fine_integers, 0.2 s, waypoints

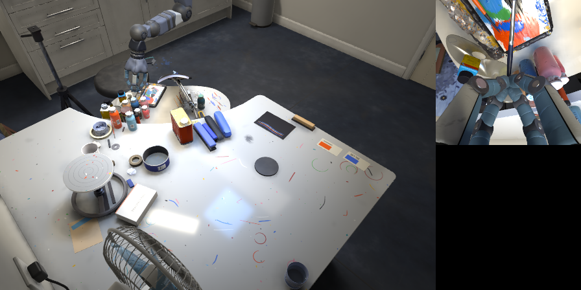R 370 21 96, 32 2 -95, 68 69 24, 0, tips 0 -7 146, 8 1 147, -1 8 146, -9 0 147. Base. Camera 973 1041 953, -51 -44 -74, -66 76 1
37046,2068,9622,11147,26187,2036,0,0,-658,14623,831,56,14683,-74,801,14636,-931,48,14674,0,0,0

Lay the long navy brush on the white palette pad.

34883,3572,8101,7627,27916,1352,0,0,212,14125,-558,15,13884,-7,-499,13841,444,-12,13897,-24,-21,-2
